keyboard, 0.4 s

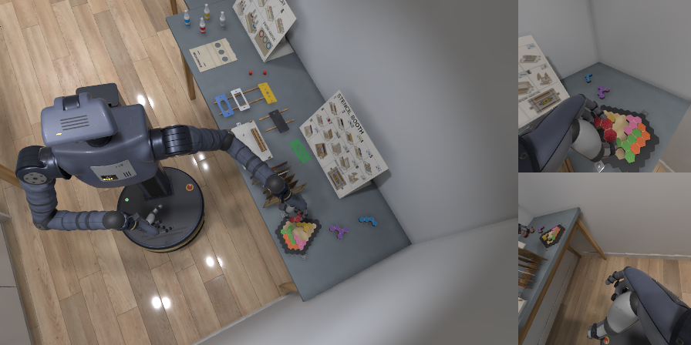R -267 1430 301, 51 57 64, 45 45 -77, 58, tips 15 -4 124, 15 96 126, 6 43 74, -10 40 66, -21 39 60. L 287 1426 308, 2 88 -48, -100 0 -5, 28, tips 15 -16 124, 16 -73 125, 7 -45 62, -10 -43 56, -22 -42 51. Base. Camera 2351, 8 94 34, 100 -9 0

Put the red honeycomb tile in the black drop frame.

L> d7 f13 s2 q17 x15
